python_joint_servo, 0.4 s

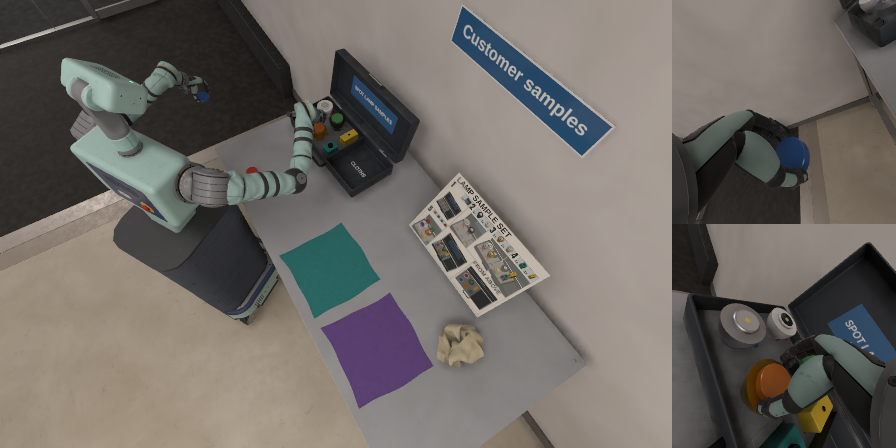R joints 46 33 -24 77 54 -84 51, 625 -237 97, -1 0 -100, 100 1 -1, 60, tips 13 3 104, 18 75 105, 4 76 106. L joints 30 44 -14 121 72 -116 77, 480 252 172, 0 0 -100, -100 -1 0, 44, tips 13 -11 104, 18 -67 105, 3 -68 105. Torso joints 296. Base. Camera -217 -814 1207, 37 22 -90, 48 -88 -2
right.servo_j([0.808, 0.571, -0.424, 1.344, 0.940, -1.465, 0.892])
right.gripper.move(0.060)
right.move_thumb(0.013, 0.003, 0.104)
right.move_index(0.018, 0.075, 0.105)
right.move_middle(0.004, 0.076, 0.106)
left.servo_j([0.522, 0.763, -0.248, 2.106, 1.252, -2.016, 1.338])
left.gripper.move(0.044)
left.move_thumb(0.013, -0.011, 0.104)
left.move_index(0.018, -0.067, 0.105)
left.move_middle(0.003, -0.068, 0.105)
torso.move(0.296)
base.move(0.000, 0.000, 0.000)

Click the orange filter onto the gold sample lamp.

right.servo_j([0.813, 0.588, -0.409, 1.400, 0.971, -1.536, 0.927])
right.move_middle(0.004, 0.077, 0.105)
left.gripper.move(0.029)
left.move_thumb(0.014, -0.028, 0.101)
left.move_index(0.017, -0.057, 0.104)
left.move_middle(0.004, -0.062, 0.104)
